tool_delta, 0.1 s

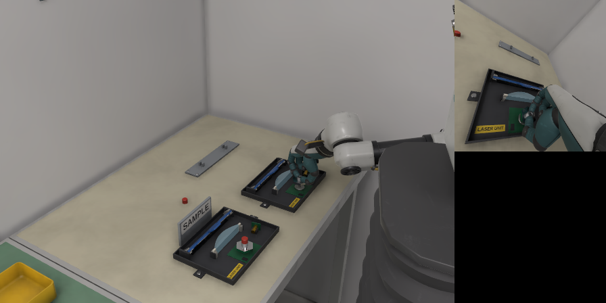R 181 650 1019, -4 100 5, -50 -6 87, 2, tips 18 34 106, 19 57 108, 6 45 63, -10 43 56, -22 42 51. Base. Camera 1477, -1 48 88, 100 1 0

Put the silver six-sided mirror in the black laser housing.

R500499505500501499498t500504498i501494497m500500500r500500500l501500500 B500500500
